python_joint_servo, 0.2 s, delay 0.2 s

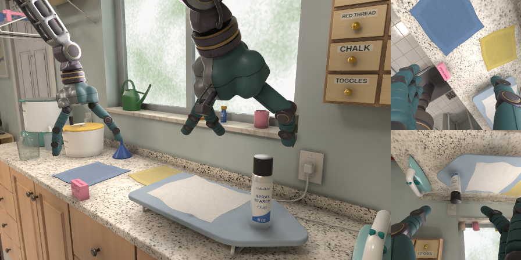R joints 36 3 13 135 7 1 -130, 608 -394 350, 60 3 -80, -5 100 0, 149, tips 0 -90 232, 37 163 208, 0 87 235, -37 163 208. L joints -2 24 -18 121 -15 26 147, 581 320 218, 12 -7 -99, 85 -50 13, 202, tips 0 120 232, 37 -117 234, 0 -117 235, -37 -117 235. Torso joints 237. Camera 33 -709 485, 75 63 -20, 65 -76 0
right.servo_j([0.628, 0.058, 0.226, 2.354, 0.115, 0.023, -2.265])
right.gripper.move(0.149)
right.move_thumb(0.000, -0.090, 0.232)
right.move_index(0.037, 0.163, 0.208)
right.move_middle(0.000, 0.087, 0.235)
right.move_ring(-0.037, 0.163, 0.208)
left.servo_j([-0.036, 0.417, -0.322, 2.109, -0.256, 0.461, 2.562])
left.gripper.move(0.202)
left.move_thumb(0.000, 0.120, 0.232)
left.move_index(0.037, -0.117, 0.234)
left.move_middle(0.000, -0.117, 0.235)
left.move_ring(-0.037, -0.117, 0.235)
torso.move(0.237)

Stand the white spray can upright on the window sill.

right.servo_j([0.986, 0.109, 0.578, 2.377, 0.122, -0.064, -2.314])
right.gripper.move(0.143)
right.move_thumb(0.000, -0.089, 0.232)
right.move_index(0.037, 0.164, 0.207)
right.move_middle(0.000, 0.086, 0.235)
right.move_ring(-0.037, 0.164, 0.207)
left.servo_j([-0.033, 0.418, -0.323, 2.117, -0.255, 0.444, 2.562])
left.move_middle(0.000, -0.117, 0.234)
left.move_ring(-0.037, -0.117, 0.234)
